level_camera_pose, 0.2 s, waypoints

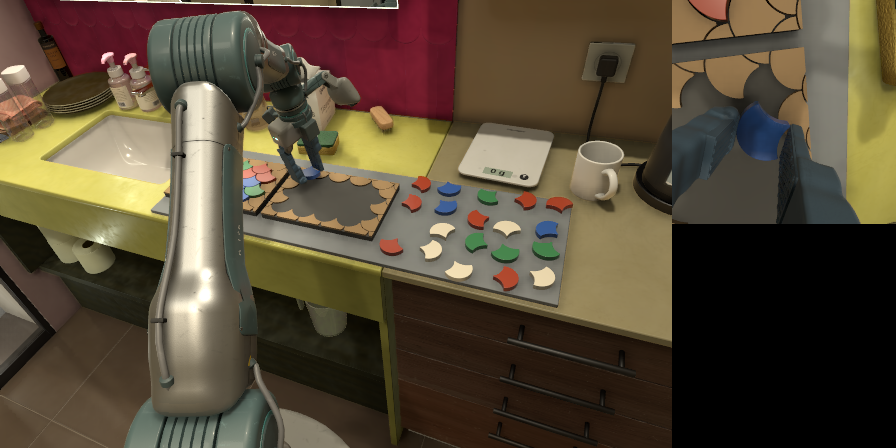R -121 618 888, 14 98 11, 73 -18 67, 37. Base. Camera 1500, -8 67 74, 99 12 0
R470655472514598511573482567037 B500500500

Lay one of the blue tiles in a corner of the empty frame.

R467657475515598509582483554031
